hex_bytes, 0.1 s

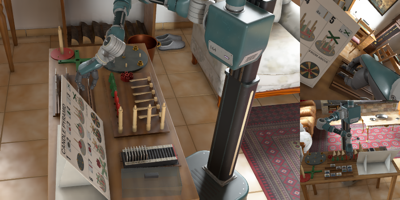R -216 1007 1314, -6 100 -1, -99 -6 -15, 20, tips 15 29 124, 24 64 125, 6 65 125, -10 40 66, -21 39 60. Base. Camera 1155, 3 63 78, 100 -5 0

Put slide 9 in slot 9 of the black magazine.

7C485F8D2800800800C95800800800800800800800800800800800800800800800800800800
